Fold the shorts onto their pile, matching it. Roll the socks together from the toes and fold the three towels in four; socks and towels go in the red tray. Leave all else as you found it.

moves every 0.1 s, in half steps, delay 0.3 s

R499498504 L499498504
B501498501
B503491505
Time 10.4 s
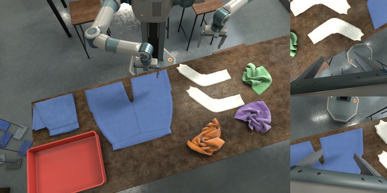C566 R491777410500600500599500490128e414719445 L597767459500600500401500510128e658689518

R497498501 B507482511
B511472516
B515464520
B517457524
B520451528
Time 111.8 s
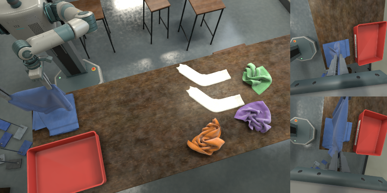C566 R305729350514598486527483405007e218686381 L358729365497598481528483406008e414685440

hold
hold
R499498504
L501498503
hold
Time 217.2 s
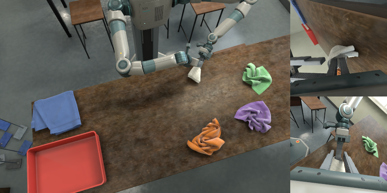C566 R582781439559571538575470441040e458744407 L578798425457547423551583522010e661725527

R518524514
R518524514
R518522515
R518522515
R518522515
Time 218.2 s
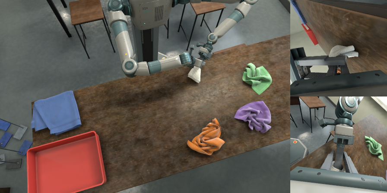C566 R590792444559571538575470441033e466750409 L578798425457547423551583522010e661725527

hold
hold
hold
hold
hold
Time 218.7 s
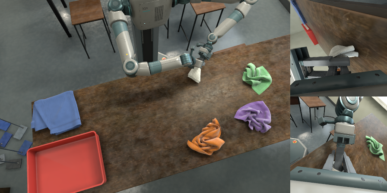C566 R591794444559571538575470441029e467751410 L578798425457547423551583522010e661725527

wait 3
R496498499 L502494507
R494500498 L504492512
R495500496 L505490515
R494500498 L505488515
R495500496 L504488517
R495502496 L504488517
R495502496 L504490517
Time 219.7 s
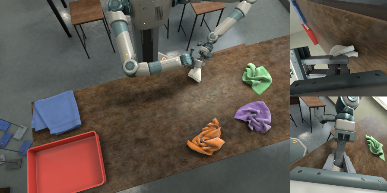C566 R590794444559571538575470441029e466751410 L579797426457547422551583522010e662724529

R494502498498500499497 L505490515
R493500495498500499496 L505490515
R493500495 L504488517
R491504490 L508486518
L507486520
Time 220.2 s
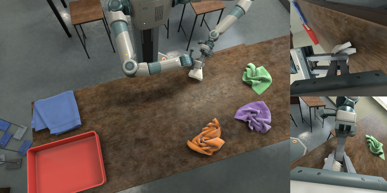C566 R590795443559571538575470441028e466752410 L580795430457547422551583522010e662722533

hold
R493502495
R493502495
R493502495500500500500
L500496506
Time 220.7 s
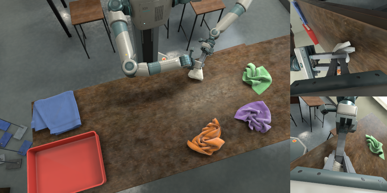C566 R590795442559571538575470441028e465752410 L582794432458547422551583522011e662720537

hold
hold
hold
hold
R494500498500500500503 L499496504
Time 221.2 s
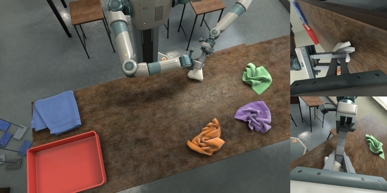C566 R590795442559571538575470441027e465752410 L582794432458547422551583522011e662720537

hold
R496498500500500500497
hold
hold
L499498502500500500497
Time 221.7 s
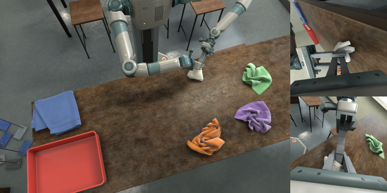C566 R589795441559571538574470440030e464752410 L582794433457547422551583522011e662720538

L499498502500500500509
hold
hold
hold
R497498501
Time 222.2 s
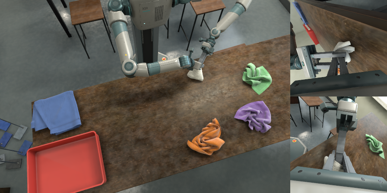C566 R589795441559571538574470440028e464752410 L582794433457547423551583522010e662720538

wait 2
R494500498
R492504493
R490506487
R488506487
R490506487
R490506487
R490506487
R488504487
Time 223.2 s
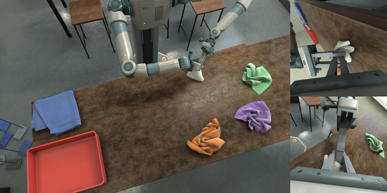C566 R588796440559571538575470440027e463753409 L582794433457547423551583522010e662720538

R488506487
R490506487
R490506487
R490504487
R490504487
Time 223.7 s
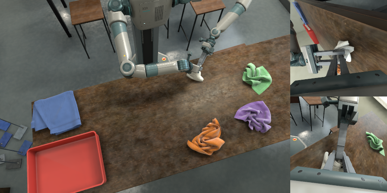C566 R586798436559571538574470440027e461754409 L582794433457547423551583522010e662720538

R491504490
R492504493
hold
hold
hold
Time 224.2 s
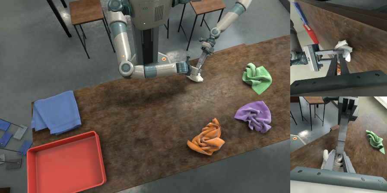C566 R585800433559571538574470441027e460755409 L582794433457547423551583522010e662720538

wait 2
L497496501501500498516
L499496504
L501496509498500499500
L505496515496500499500
L508494518494502500500
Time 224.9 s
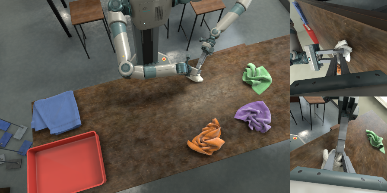C566 R584800433559571538574470440027e459755409 L582794433457547423551583522026e662720538

L507494520494502498500
L507494520494502498500
L507494520
L508494518496502499500
L507494520496502500500e499522540
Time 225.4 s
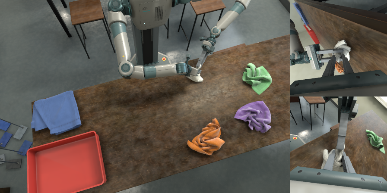C566 R584800433559571538574470440027e459755409 L584793436457545422552583520026e663722544

L507494520494502500500e498524544
L507494520e497522542
L505492519494502498500
L506492517494502498500
L504494512
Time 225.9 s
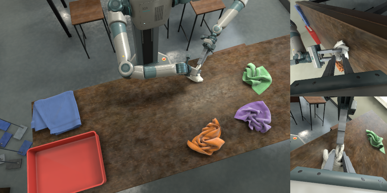C566 R584800433559571538574470440027e459755409 L586792440457543421552584516026e662725553

hold
hold
hold
hold
hold
